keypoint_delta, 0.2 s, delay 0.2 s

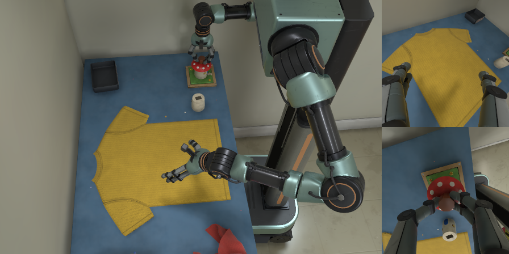R 61 1212 1196, 0 100 0, 99 0 -11, 16, tips 0 -17 145, 12 16 146, -12 17 146. L -20 1134 658, -54 71 45, 53 -12 84, 126, tips 0 75 145, 12 -74 147, -12 -74 147. Base. Camera 1321, 1 82 57, 100 -1 0

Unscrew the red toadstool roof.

R500499500492500498508500504t500495500i500505500m500505500 L500500500 B500500500
